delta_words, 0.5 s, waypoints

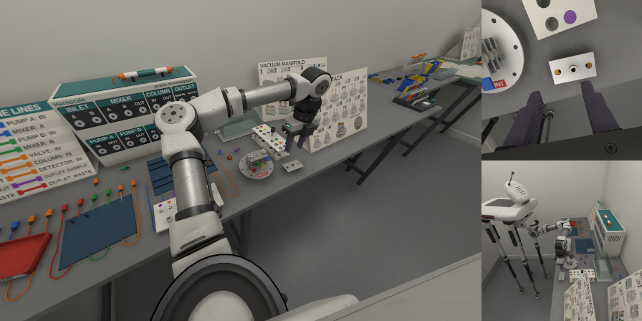R 195 384 447, 0 100 0, 91 0 41, 44. Base. Camera 506, 0 71 70, 100 0 0

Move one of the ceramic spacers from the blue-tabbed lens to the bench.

R left 157 up 13 near 15 tipaway 0 close 16 B500500500
